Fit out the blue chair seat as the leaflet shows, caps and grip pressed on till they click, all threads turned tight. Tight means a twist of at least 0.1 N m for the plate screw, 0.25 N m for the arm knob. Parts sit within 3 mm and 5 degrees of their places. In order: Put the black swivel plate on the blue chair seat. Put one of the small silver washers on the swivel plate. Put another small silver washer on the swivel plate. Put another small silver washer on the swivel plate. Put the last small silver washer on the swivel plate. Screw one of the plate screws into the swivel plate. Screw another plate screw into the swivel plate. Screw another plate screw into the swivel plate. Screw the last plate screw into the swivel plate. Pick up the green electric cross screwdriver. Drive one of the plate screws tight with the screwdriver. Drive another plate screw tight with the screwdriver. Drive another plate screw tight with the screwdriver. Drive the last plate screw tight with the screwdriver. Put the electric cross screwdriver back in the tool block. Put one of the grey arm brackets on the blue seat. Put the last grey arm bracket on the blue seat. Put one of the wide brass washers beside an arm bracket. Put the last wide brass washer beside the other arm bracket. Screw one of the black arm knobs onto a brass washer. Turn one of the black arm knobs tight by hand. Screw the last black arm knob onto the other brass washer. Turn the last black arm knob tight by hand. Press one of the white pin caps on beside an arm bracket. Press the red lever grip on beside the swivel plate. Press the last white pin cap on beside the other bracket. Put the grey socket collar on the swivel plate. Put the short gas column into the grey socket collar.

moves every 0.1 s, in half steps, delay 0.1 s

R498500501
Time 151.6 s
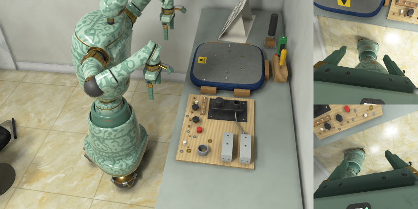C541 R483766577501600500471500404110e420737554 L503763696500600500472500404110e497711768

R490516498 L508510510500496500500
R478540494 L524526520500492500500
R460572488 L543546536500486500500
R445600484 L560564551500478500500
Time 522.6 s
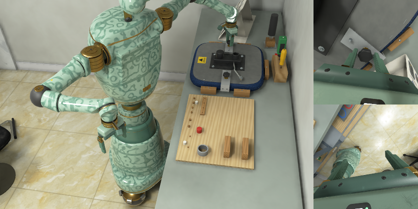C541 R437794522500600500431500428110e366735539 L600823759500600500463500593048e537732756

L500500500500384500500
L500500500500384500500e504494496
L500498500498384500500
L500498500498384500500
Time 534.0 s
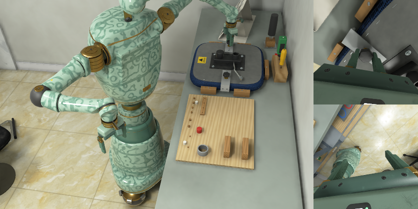C541 R437794522500600500431500428110e366735539 L600823758499600499518499402037e542727753

L500500500504616498500
L500500500502616498500
L500500502502616498500
L500500500502616498500e492512508
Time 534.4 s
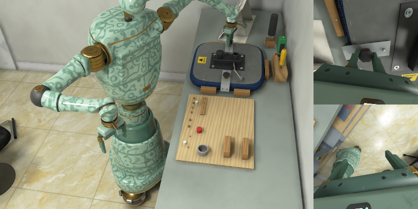C541 R437794522500600500431500428110e367735539 L600823759499600499430498428037e541728753

L500500500502616498500
L500500500502616498500
L500500500502616496500
L500500500500616496500
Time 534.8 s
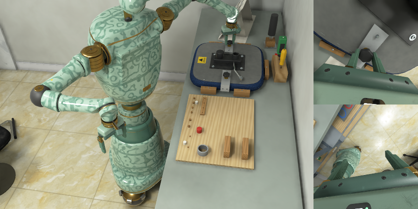C541 R437794522500600500431500428110e367735539 L600823759499600500400499505037e539730755

L500500500500616498500
L500500500500616498500
L500500500500614498500e490512508
L500500500500616498500
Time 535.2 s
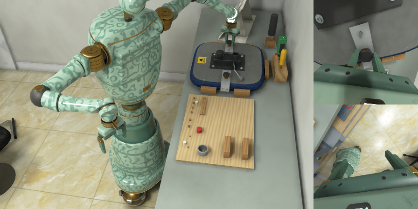C541 R437794522500600500431500428110e367735539 L600823759499600501430499571037e539731755

L498500500500616498500
L498500500500608500500
L498500502500568500500
L498500502500526500500
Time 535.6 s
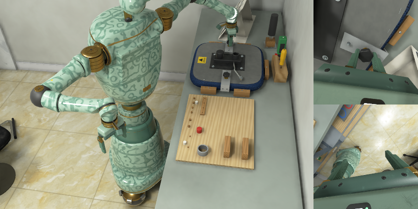C541 R437794522500600500431500428110e366735539 L600823758500600500505500600037e537733756

hold
hold
L498500502500452500511
L498500502500404500500
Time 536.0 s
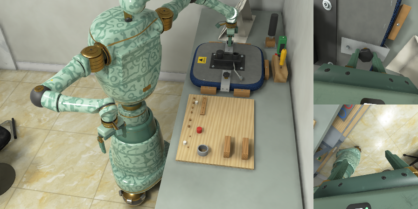C541 R437794522500600500431500428110e366735539 L600823758500600500514500599037e537733756

L500500500500384500500e502498498
L502500498500384498500
L502498500500384498500
L498500500498384500500
